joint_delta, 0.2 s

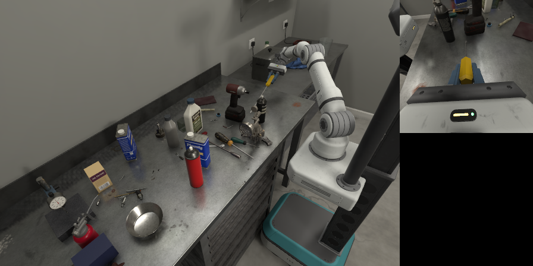R joints 46 58 57 37 107 41, 554 -324 129, 0 83 -56, 100 1 1, 25. Torso joints 526. Base. Camera -59 950 853, 56 -53 -64, -74 -67 -10

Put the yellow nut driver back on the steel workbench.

R506537473487488487490
